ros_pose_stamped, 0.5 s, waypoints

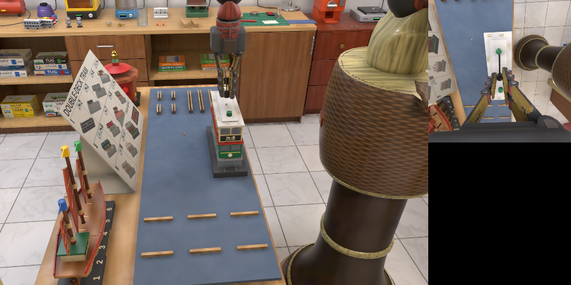R 488 69 226, -1 0 -100, -96 -26 1, 14. Base. Camera 362 1057 711, 13 -82 -56, -99 -17 1
pose: {position: {x: 0.4883, y: 0.0686, z: 0.2261}, orientation: {x: 0.794, y: -0.607, z: -0.001, w: 0.003}}
gripper: {position: 0.0137}
base: {forward: 0.0000, left: 0.0000, turn_left: 0.000}

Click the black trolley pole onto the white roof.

pose: {position: {x: 0.4883, y: 0.0686, z: 0.2121}, orientation: {x: 0.794, y: -0.607, z: -0.001, w: 0.002}}
gripper: {position: 0.0003}
base: {forward: 0.0007, left: -0.0004, turn_left: 0.000}
